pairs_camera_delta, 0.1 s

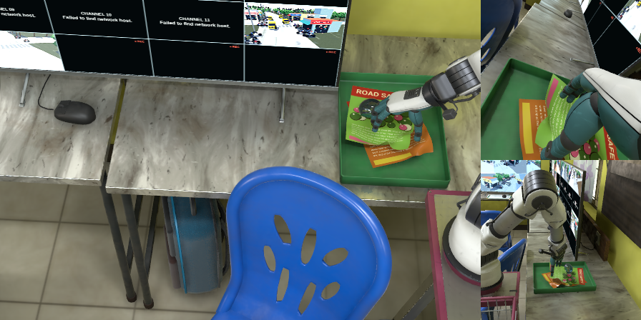R 379 -70 1807, -2 65 76, -94 -27 20, 87, tips 15 -4 124, 21 98 126, 4 98 126, -13 97 122. Camera 1490, 0 -59 -81

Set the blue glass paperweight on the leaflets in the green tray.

position x=-8 y=-30 z=-11 rotation rx=+0.9 ry=+4.5 rz=+5.2 grip=+2 thumb thumb_x=+0 thumb_y=-1 thumb_z=+0 index index_x=+0 index_y=+1 index_z=+0 middle middle_x=+0 middle_y=+1 middle_z=+0 ring ring_x=+0 ring_y=+2 ring_z=+0
